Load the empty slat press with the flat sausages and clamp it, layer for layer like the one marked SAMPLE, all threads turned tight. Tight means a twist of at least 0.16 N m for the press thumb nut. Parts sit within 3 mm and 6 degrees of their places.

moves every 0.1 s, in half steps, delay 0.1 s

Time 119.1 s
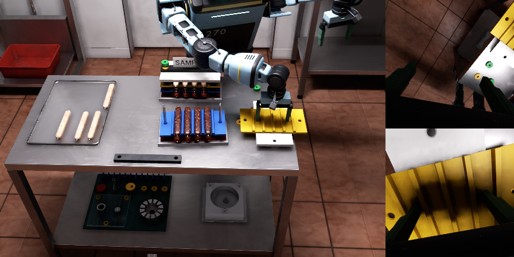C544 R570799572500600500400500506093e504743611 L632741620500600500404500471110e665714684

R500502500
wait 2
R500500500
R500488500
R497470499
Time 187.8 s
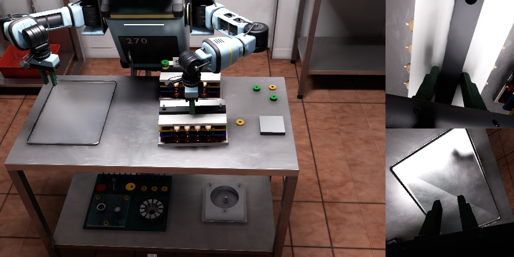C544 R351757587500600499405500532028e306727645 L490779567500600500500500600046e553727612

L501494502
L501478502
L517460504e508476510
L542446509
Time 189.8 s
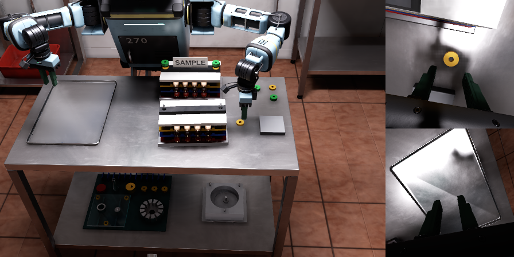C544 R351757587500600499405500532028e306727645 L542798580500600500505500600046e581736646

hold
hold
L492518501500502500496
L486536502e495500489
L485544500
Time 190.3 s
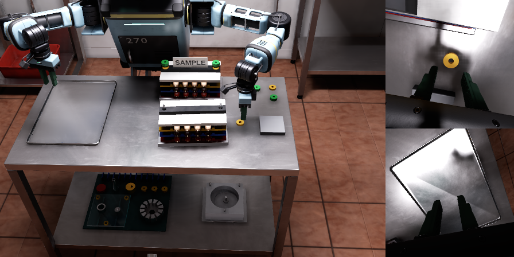C544 R351757587500600499405500532028e306727645 L540802580500600500506500600042e580736645

L488538498
L494534500
L499528503
L500516500
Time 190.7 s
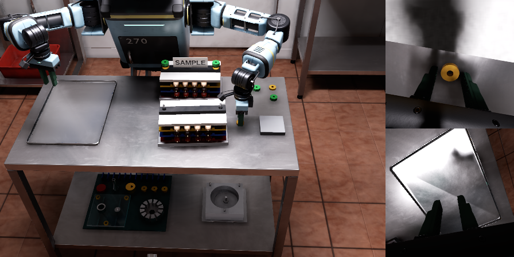C544 R351757587500600499405500532028e306727645 L539808580500600500506500600042e580737644

L500506500499500498478
L500502500
L500502500
hold
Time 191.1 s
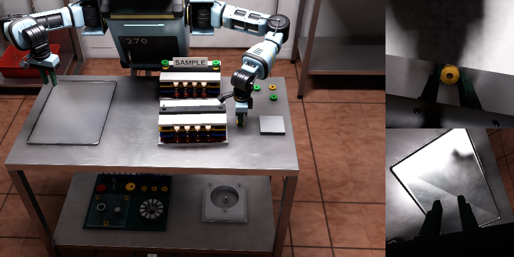C544 R351757587500600499405500532028e306727645 L539810580500600500506500600029e580738643

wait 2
L500500500
L500488500
L500470500
L499436498
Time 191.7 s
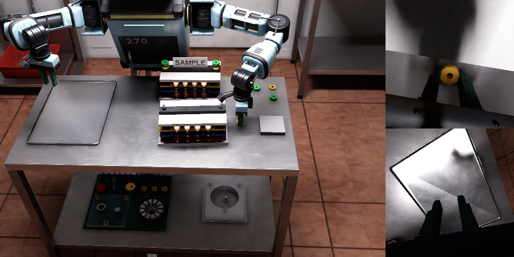C544 R351757587500600500405500532028e306727645 L539807580500600499506500600029e580737644

L496408495
L489388489
L480382482503500501500
L467386472503498501500e477460460
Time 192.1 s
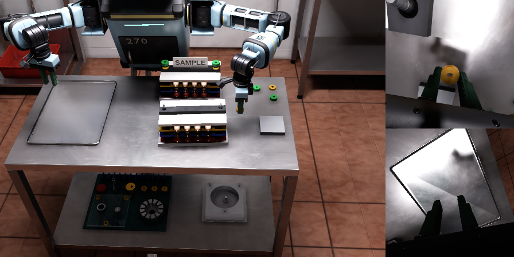C544 R351757587500600499405500532028e306727645 L537784578500600500506500600029e579732642

L454394467502496499500
L436404466499494498500
L424420468500492500500
L429442473
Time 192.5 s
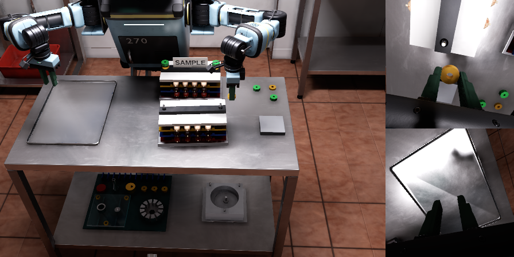C544 R351757587500600500405500532028e306727645 L526766571500600500503500600029e573725633

L445466481
L472484490
L492494497
hold
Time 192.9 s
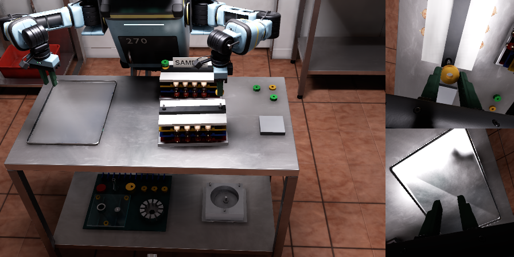C544 R351757587500600500405500532028e306727645 L516759568500600500501500600029e565721624

hold
L504528498
L505554496e509514507
L506558498
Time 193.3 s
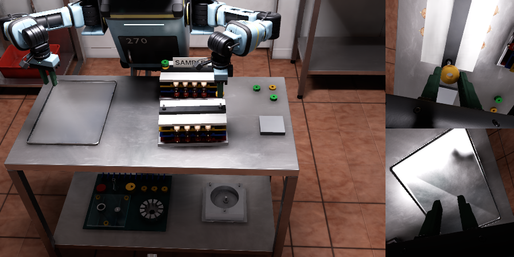C544 R351757587500600499405500532028e306727645 L517765567500600500501500600029e566723625

L502544499
L500534500
L500526500
L500528500
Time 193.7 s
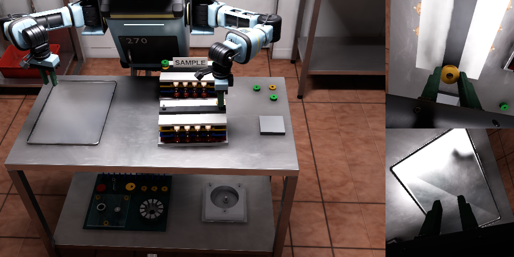C544 R351757587500600499405500532028e306727645 L517773567500600500501500600029e567726625

L500532500
L500522500
L500508500500500500511
L500502500
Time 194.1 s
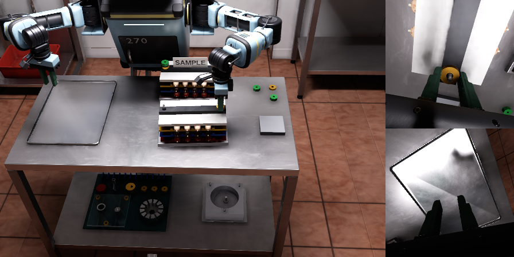C544 R351757587500600499405500532028e306727645 L517777567500600500501500600029e567727625

hold
hold
L500494500
L500472500
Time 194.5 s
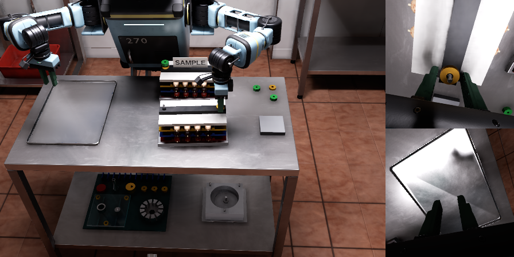C544 R351757587500600499405500532028e306727645 L517777567500600500501500600040e567727625

L504450505
L531456528
L562474557500500500506
L586492577
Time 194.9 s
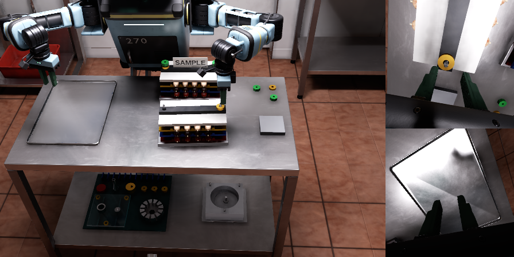C544 R351757587500600500405501532028e306727645 L521769571500600500501500600040e569725628

L594502587
L595512589
L593518590
L593524590499502498500
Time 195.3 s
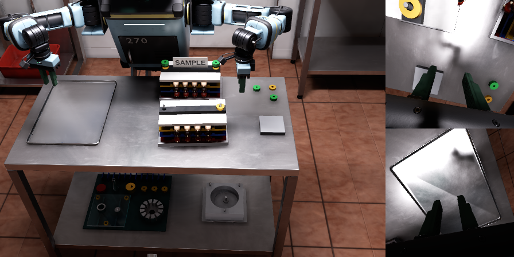C544 R351757587500600499405501532028e306727645 L544770593500600500501500600046e584731656

L590530589
L588542587502502499500
Re501500502 L580552586502504499500e502530620
L574562586e495532619
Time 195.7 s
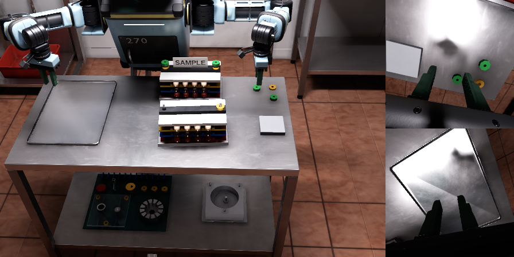C544 R351757587500600499405501532028e306727645 L563779612500600500503500600046e588736683

L570568586500504500500e484528615
L570566588e476518609
L568558587e470516601
L557548572
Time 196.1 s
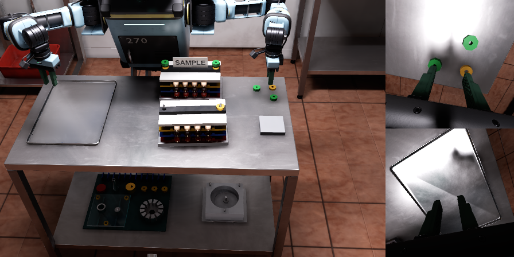C544 R351757587500600500405500532028e306727645 L577793631500600500505500600046e583741707

L540538551
L521522524
hold
hold
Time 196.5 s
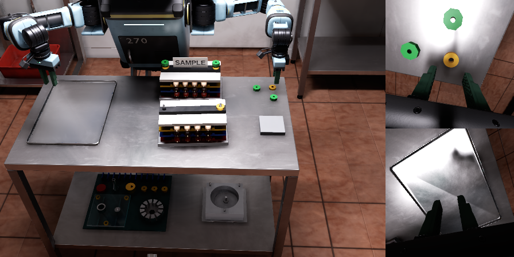C544 R351757587500600499405500532028e306727645 L583798638500600500505500600046e580742715

hold
L492524501500502500496
L484550502e499508498
L486554502
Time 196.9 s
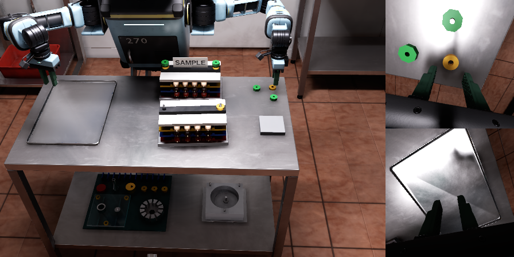C544 R351757587500600499405500532028e306727645 L581803638500600500506500600042e580742714

L493542499500500500500
L497524499
L500510500500500500478
hold
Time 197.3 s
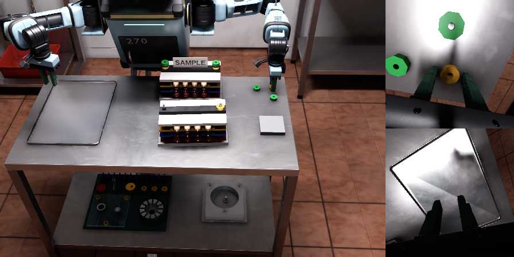C544 R351757587500600499405500532028e306727645 L580809638500600500506500600031e580742714

L500502500
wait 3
L500500500
L500488500
L495474498
L466458479e508500482
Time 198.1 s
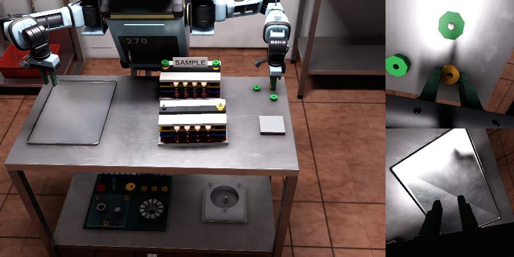C544 R351757587500600500405500532028e306727645 L580808638500600500506500600030e580742714

L433448458e518502454
L412444443e526496431
L401446437e528488409
L398448436e527484392
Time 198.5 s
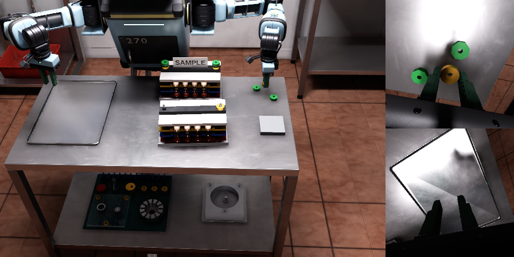C544 R351757587500600499405500532028e306727645 L565797628500600500506500600030e585741700

L396450436
L396450436
L396450436
L396454436
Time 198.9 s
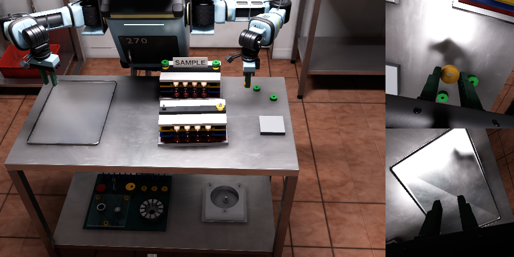C544 R351757587500600499405500532028e306727645 L543786614501600500506500600030e588735673

L394454435501498502500
L394454437e461458367
L394454435e448452372
L394456437498498501500e437454383
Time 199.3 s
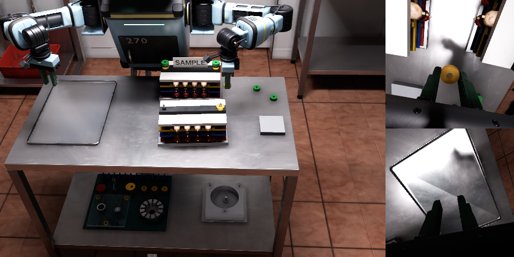C544 R351757587500600499405500532028e306727645 L523777602500600501505499600030e582729650

L393458438e425458390
L391458439e417462398
L391460439500498500500e408464406
L389466440500496500500e403468416
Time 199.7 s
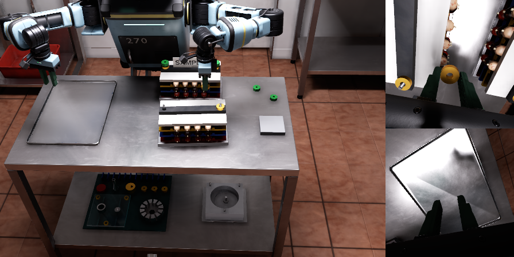C544 R351757587500600499405500532028e306727645 L497767587500600500504499600030e561718621

L386472443498494501500e399472427
L386474443e394474437
L391476445e395478448
L410482455
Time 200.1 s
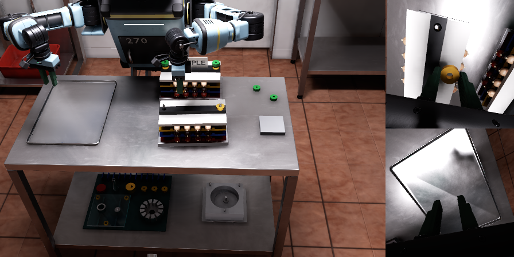C544 R351757587500600500405500532028e306727645 L473761574501600500501500600030e538712607

L433490469
L467498483
L491498493501500502500
hold
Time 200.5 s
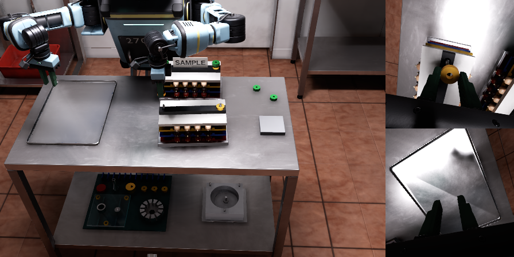C544 R351757587500600500405500532028e306727645 L461759568501600500501500600030e529712603

hold
L504528498
L507552497
L507558497
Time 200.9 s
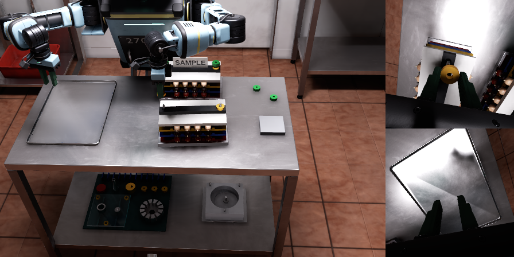C544 R351757587500600499405501532028e306727645 L461763568500600501501499600030e530715603

L506544498
L502532499e504506500
L500526500e502506499
L500528500e501514497
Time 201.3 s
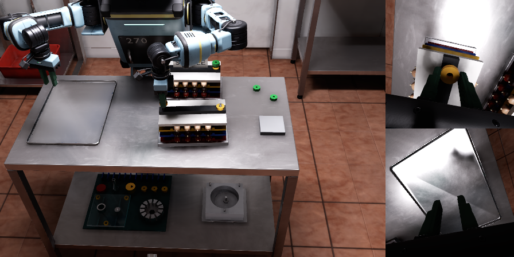C544 R351757587500600499405500532028e306727645 L462771568500600500501500600030e531718602

L500534500e501514497
L499518498e499508498
L500508500500500500510e502508499
L500500500
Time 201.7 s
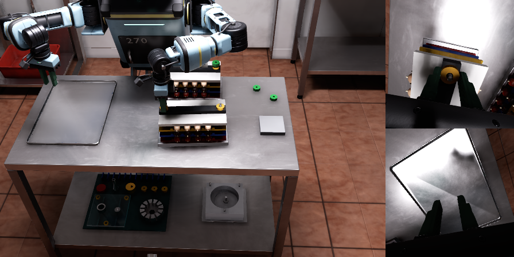C544 R351757587500600500405500532028e306727645 L462777567500600500501500600030e531720602

hold
hold
L500496500
L500472500
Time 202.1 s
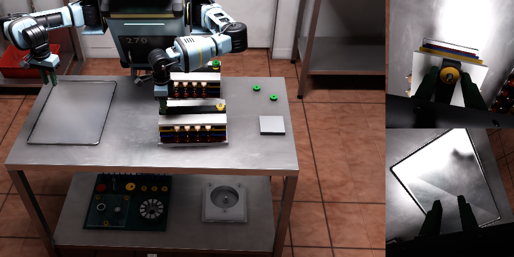C544 R351757587500600499405500532028e306727645 L462777567500600500501500600040e531720602

L505448502500498500500
L530446516500486500500
L562456531500472500506e562474531
L592470545500458500500e587476549
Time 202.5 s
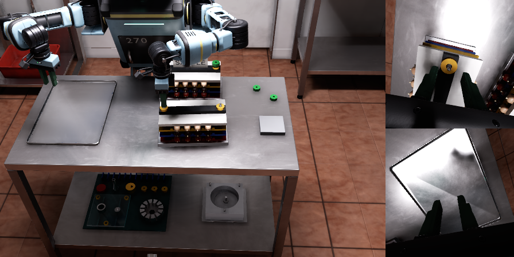C544 R351757587500600499405501532028e306727645 L467767570500600500494500600040e538715606

L610480552500448500500
L617492558500440500500
L615502559500436500500
L616514561502432499500
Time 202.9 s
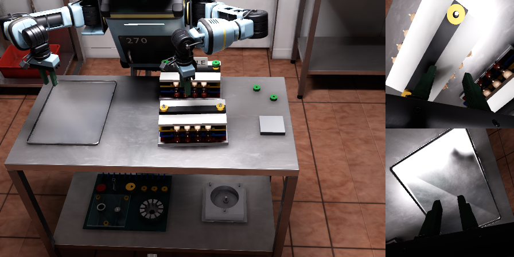C544 R351757587500600499405501532028e306727645 L490764581500600499455501589046e560715621

L614522562502430499500
L613530564502426499500e584532604
L609536566502424499500e573536611
L603542568502424499500
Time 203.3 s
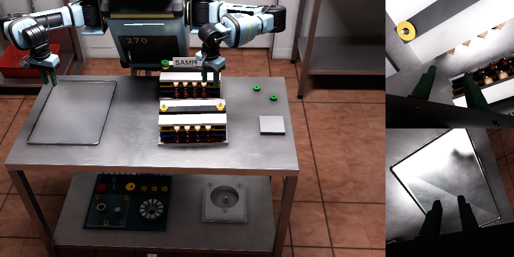C544 R351757587500600499405501532028e306727645 L514769595500600499416500554046e578722643

L600548569502422499500
L595552569500422500500
L592556573500422500500
L587558577500424500500
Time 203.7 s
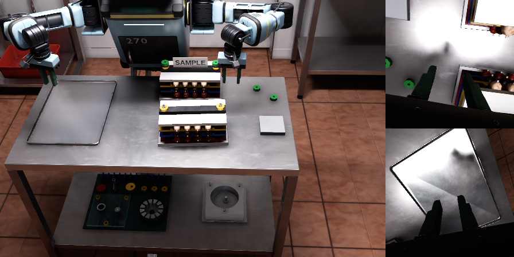C544 R351757587500600499405501532028e306727645 L533778608500600500400500506046e586732663

L584560580502426499500
L580560584502428499500e485546638
L574556580500434500500e472546632
L558544569500448500500e469532610
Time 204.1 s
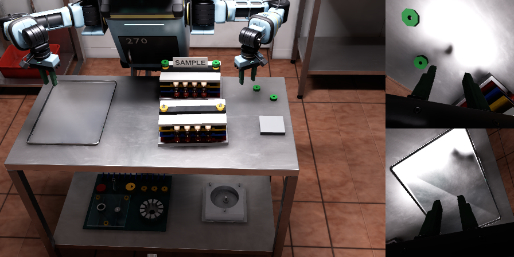C544 R351757587500600500405500532028e306727645 L553792628500600500416500446046e585745700

L541530552500462500500e472516580
L520518528502480499500e485506538
L507506508e496504510
hold
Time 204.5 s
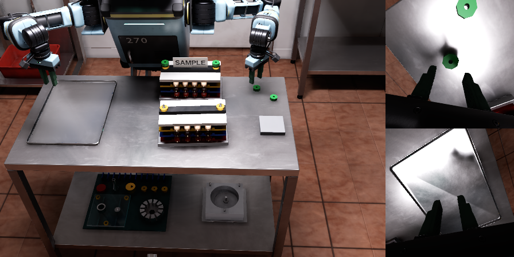C544 R351757587500600499405500532028e306727645 L560798637500600500431500428046e581747711

hold
L504522494499500498496
L508546488
L509552490500502500500
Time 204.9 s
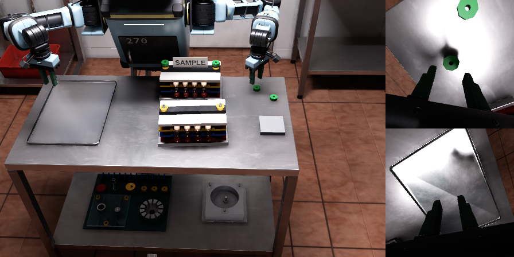C544 R351757587500600499405500532028e306727645 L561801636501600500431500428042e581747710

L504542494e501506497
L502524499e499506498
L500506500498500501478
L500502500
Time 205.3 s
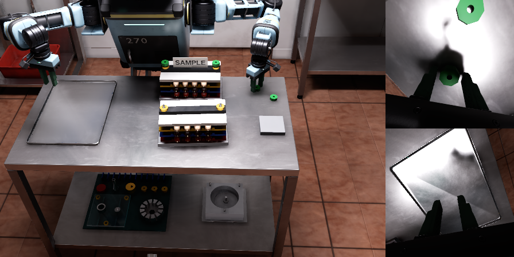C544 R351757587500600500405500532028e306727645 L562809635500600500430500429035e581747709

hold
L500502500
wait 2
L500500500
L500488500
L494472496
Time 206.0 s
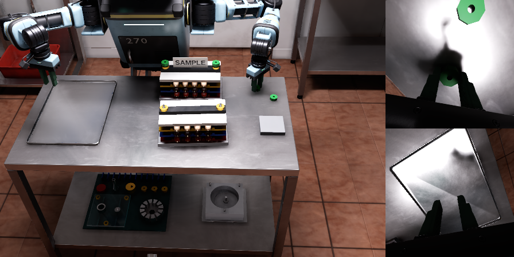C544 R351757587500600499405500532028e306727645 L562809635500600500430500429030e581747710

L472454479
L446442457e524490432
L426440441502498499500e529484397
L415440435e526470373
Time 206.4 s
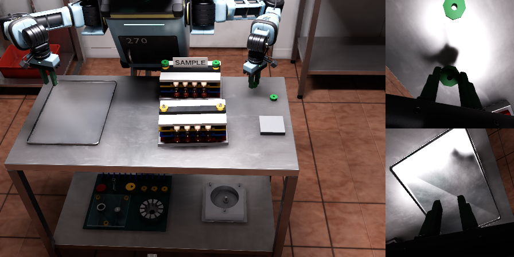C544 R351757587500600499405500532028e306727645 L554798629500600499430500428030e585745696

L412442432500498500500
L410446433501496502500
L409444431499494503500
L409448431498494501500
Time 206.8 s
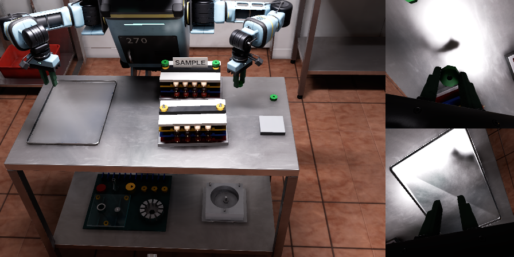C544 R351757587500600499405500532028e306727645 L535786614501600500432501427030e587734667

L407450430500492500500
L407452430501490502500
L405456431499484503500e440442390
L403460432498478501500
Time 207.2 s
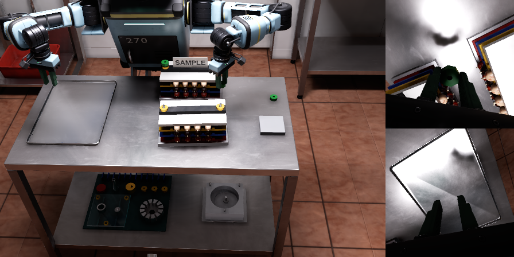C544 R351757587500600499405500532028e306727645 L515775599500600500438500422030e576721640

L401466432500468500500
L398474431500464500500
L398482431498474501500
L397486432498486501500e405476426
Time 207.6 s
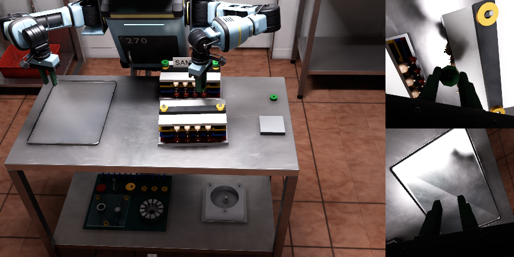C544 R351757587500600499405500532028e306727645 L496769586501600501455501411030e563714624

L397490434e403480436
L401494437498498501500e401490443
L418500447e413496456
L442500463e439498473
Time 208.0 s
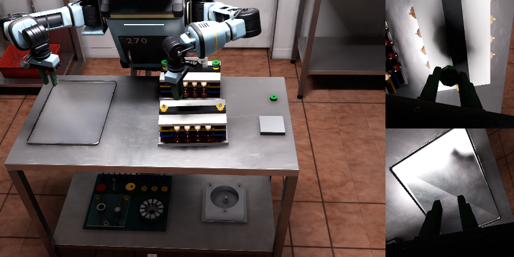C544 R351757587500600500405500532028e306727645 L472767570501600500461501408030e536710607

L471500482499500503500
hold
hold
L502500499
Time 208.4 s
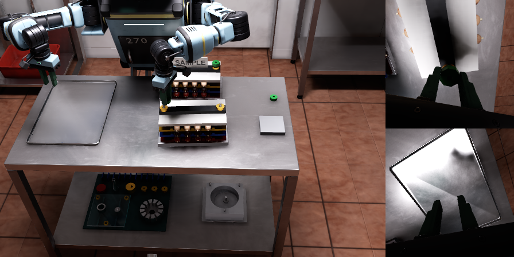C544 R351757587500600499405500532028e306727645 L466767566500600500462500408030e533710605

L498502501
L488508503
L479516506
L483518505
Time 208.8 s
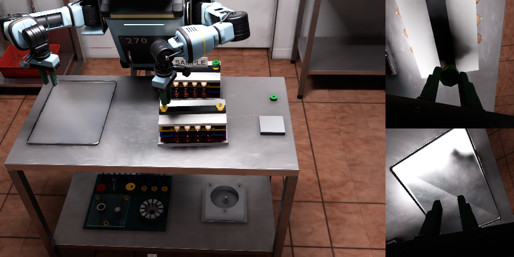C544 R351757587500600499405500532028e306727645 L465767567500600500461500408030e532710605

L491518504
L498516501
L500516500
L502510499
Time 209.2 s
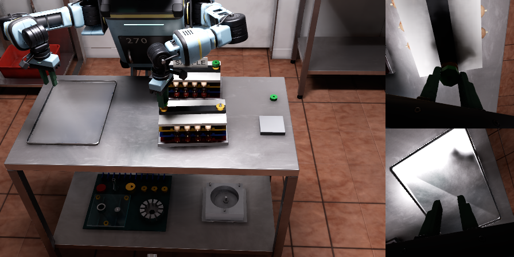C544 R351757587500600499405500532028e306727645 L463772567500600500461500408030e530712604

hold
hold
L502504499500500500510
hold
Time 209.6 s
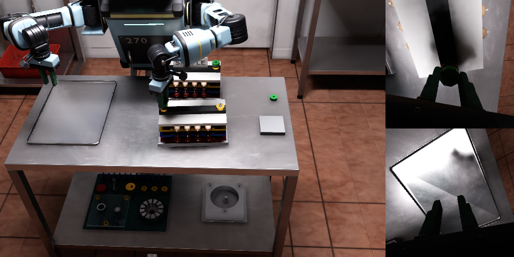C544 R351757587500600499405500532028e306727645 L463772567500600500461500408033e530712604

hold
hold
L500496500
L500476500
